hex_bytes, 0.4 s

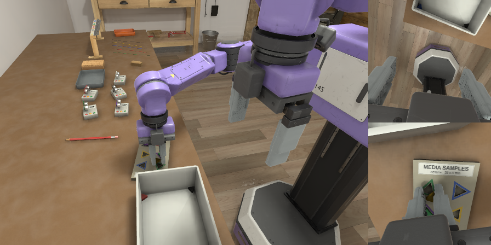R -64 476 444, 3 99 -14, -98 0 -22, 16. L 115 221 263, 0 100 0, -35 0 94, 94. Camera 520, 1 61 79, 100 -2 0

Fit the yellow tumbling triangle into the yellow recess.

6279767F1797801A2FE48800800800800800800000
